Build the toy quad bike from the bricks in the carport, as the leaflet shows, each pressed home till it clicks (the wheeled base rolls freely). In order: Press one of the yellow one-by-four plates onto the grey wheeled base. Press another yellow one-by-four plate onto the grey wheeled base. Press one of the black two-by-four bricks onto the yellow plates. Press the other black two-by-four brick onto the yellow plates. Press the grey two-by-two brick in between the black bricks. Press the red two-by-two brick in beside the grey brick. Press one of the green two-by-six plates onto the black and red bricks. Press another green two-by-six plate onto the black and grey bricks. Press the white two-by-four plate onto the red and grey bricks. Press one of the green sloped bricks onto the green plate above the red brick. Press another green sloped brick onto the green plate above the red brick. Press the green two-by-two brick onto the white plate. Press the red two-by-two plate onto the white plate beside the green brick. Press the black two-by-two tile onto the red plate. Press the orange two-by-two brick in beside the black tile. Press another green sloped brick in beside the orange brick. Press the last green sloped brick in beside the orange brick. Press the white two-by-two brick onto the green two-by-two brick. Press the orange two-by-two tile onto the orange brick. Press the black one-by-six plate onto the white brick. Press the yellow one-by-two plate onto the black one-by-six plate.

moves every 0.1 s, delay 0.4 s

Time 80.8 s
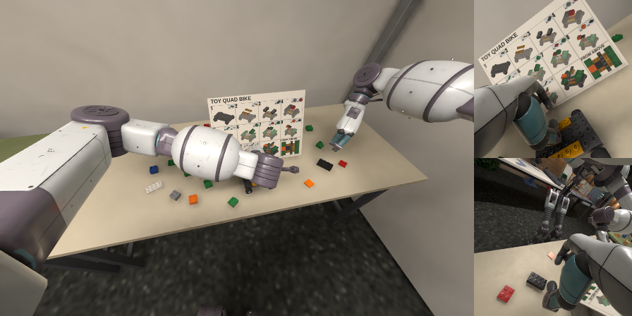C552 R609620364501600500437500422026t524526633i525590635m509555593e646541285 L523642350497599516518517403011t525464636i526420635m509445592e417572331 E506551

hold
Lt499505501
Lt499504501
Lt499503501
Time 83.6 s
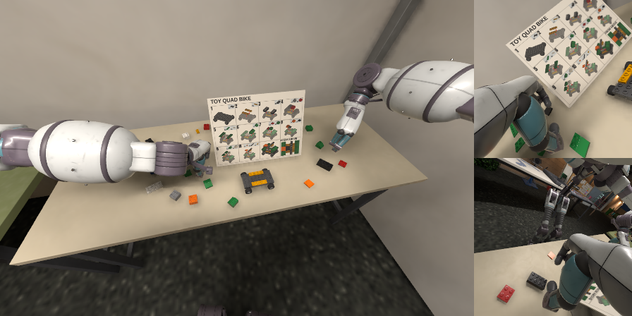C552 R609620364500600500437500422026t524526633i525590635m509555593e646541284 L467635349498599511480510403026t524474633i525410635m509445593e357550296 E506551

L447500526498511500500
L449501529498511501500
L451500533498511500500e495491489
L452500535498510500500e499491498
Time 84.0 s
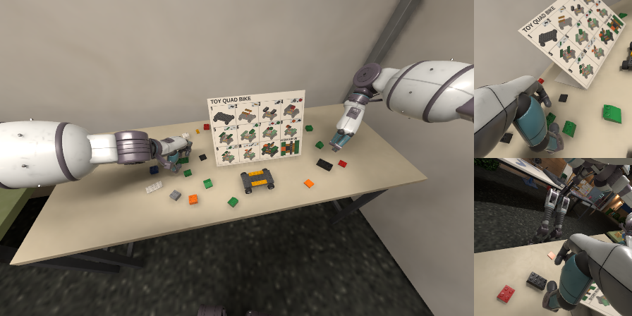C552 R609620364500600500437500422026t524526633i525590635m509555593e646541285 L444635355499600508464507407026t524474633i525410635m509445593e342544274 E506551

L453499536498510500500
L454500535498511501500
L453500535498511501500
L453501535498511500500
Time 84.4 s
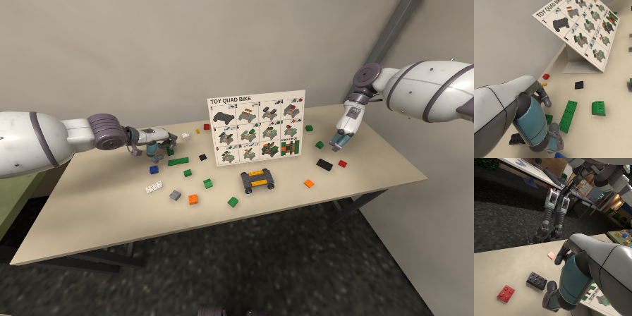C552 R609620364500600500437500422026t524526633i525590635m509555593e646541285 L424635367500600505450504414026t524474633i525410635m509445593e337541264 E506551

L455503534498511500500
L457506532498510500500
L466510526499508500500e511506523
L480516515500505500500
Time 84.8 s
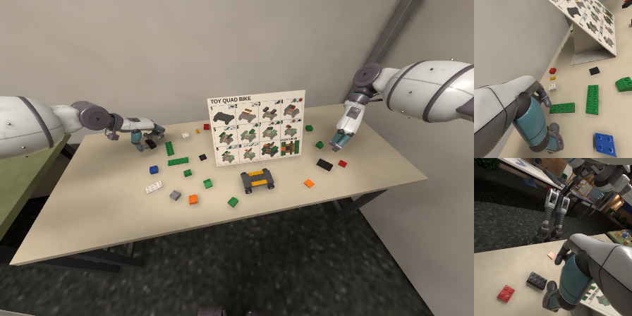C552 R609620364501600500437500422026t524526633i525590635m509555593e646541285 L405635381500600502437502422026t524474633i525410635m509445593e338539267 E506551

L493515506
L498509500
hold
hold
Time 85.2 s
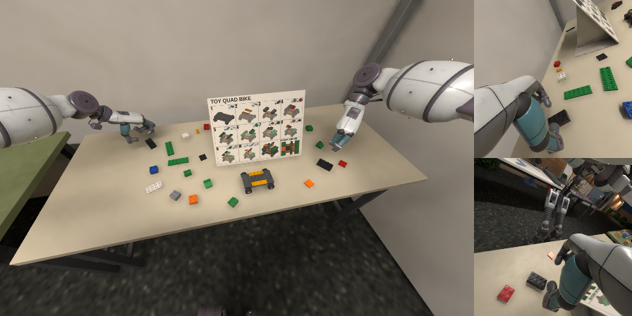C552 R609620364501600500437500422026t524526633i525590635m509555593e646541284 L389638393501600500428501431026t524474633i525410635m509445593e342542275 E506551

hold
L505509505500501501500
L509516510500502500500
L509520510
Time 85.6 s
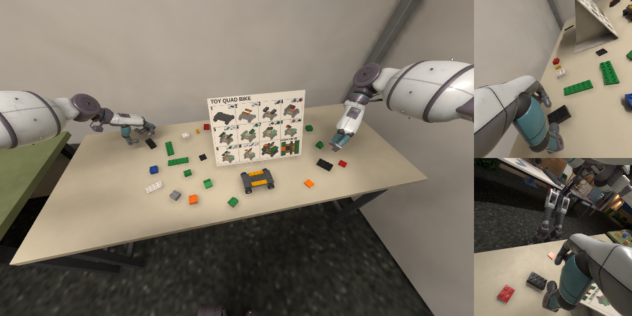C552 R609620364501600500437500422026t524526633i525590635m509555593e646541285 L388641394501600500427501432026t524474633i525410635m509445593e343543277 E506551

L504519506500501500500
L502518502
L500516500
L500515499e503502504
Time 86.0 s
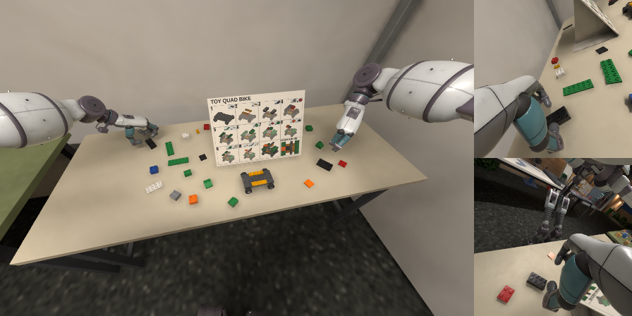C552 R609620364501600500437500422026t524526633i525590635m509555593e646541285 L390645396500600500426500433026t524474633i525410635m509445593e345545280 E506551

L500513500e503502505
L500508501
hold
Lm500500502
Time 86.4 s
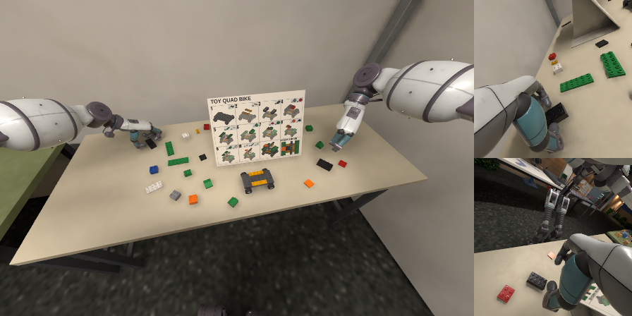C552 R609620364501600500437500422026t524526633i525590635m509555593e646541285 L391652397500600500425500433026t524474633i525410635m509445593e348548283 E506551

Li500498501
hold
L499500500m499500503
L499497500
L500495501
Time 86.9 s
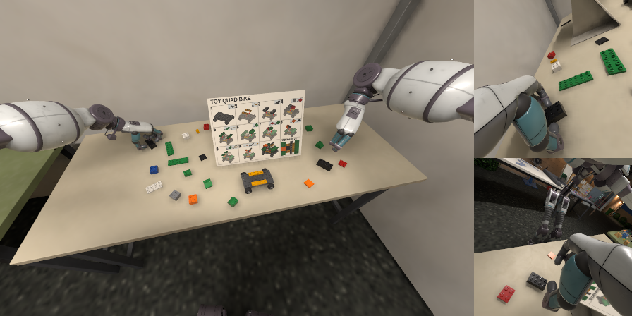C552 R608620364500600500437500422026t524526633i525590635m509555593e646541285 L391654397501600501425501433025t524474633i525411635m509446591e348549285 E506551

L500493501
Li500501500m501500499
L500497500
hold
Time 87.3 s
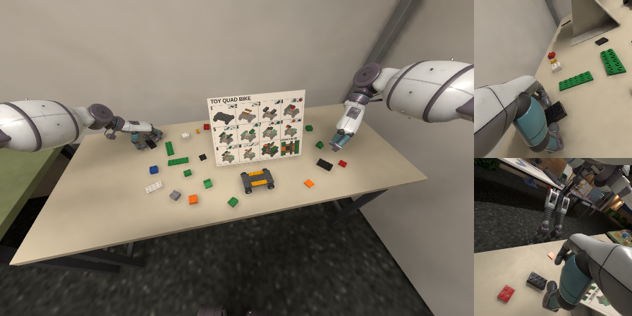C552 R609620364500600500437500422026t524526633i525590635m509555593e646541284 L391653397500600501425501433025t524474633i525409636m508446594e348548284 E506551

hold
Lt500498500i500502500
Lt500495500i501505500
Li501505500
Li501505500
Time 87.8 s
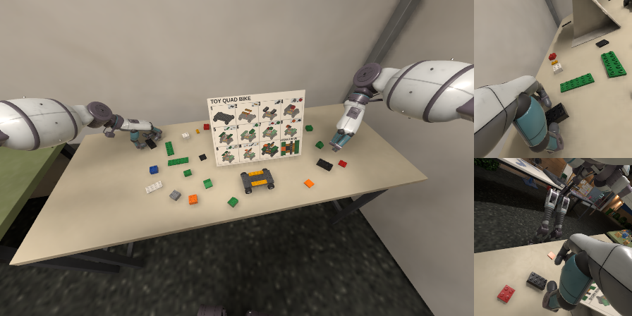C552 R609620364500600500437500422026t524526633i525590635m509555593e646541284 L391651397500600500425500433025t524474633i525410636m509446593e348547284 E506551

Lt499498500i500505500
Li500505500
Lt500498500i500505500
Lt500499499i500502499m500500499
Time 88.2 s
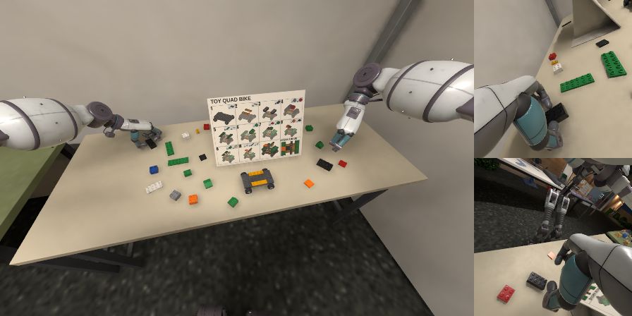C552 R609620364500600500437500422026t524526633i525590635m509555593e646541285 L391651397500600500425500433018t525469633i526415636m509446593e348547284 E506551

Lt501494497i501506496m500500496
Lt501489495i502511494
Lt501488496i502512495m500500496
Lt501487496i502514495m500500496
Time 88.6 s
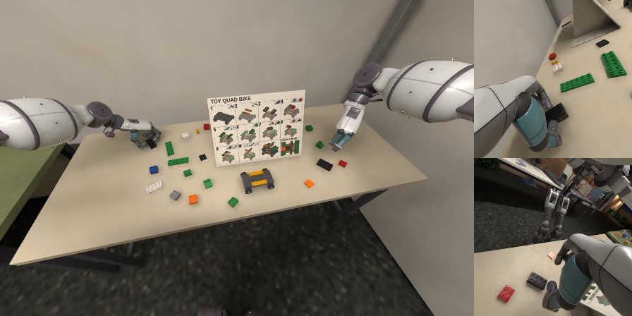C552 R609620364500600500437500422026t524526633i525590635m509555593e646541284 L391651397500600500425500433015t524468634i526420636m509446593e348547284 E506551

Lm500500496
Lm500500496
Lt501487495m500500496
hold
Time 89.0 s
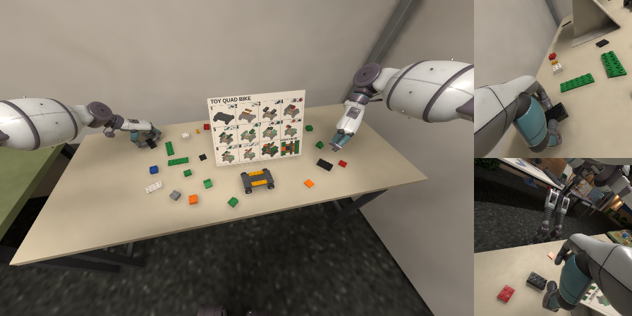C552 R609620364500600500437500422026t524526633i525590635m509555593e646541284 L391651397500600500425500433013t524466633i526420635m509446589e348547284 E506551

Lm500500496
hold
L500500500
L500497500m500499498
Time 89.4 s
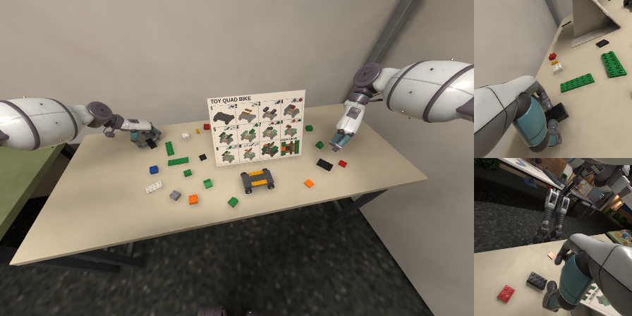C552 R609620364500600500437500422026t524526633i525590635m509555593e646541285 L391651397500600500425500433013t524466633i526420636m509446583e348547284 E506551

L500493500
L500490500
L500490500
L500490500
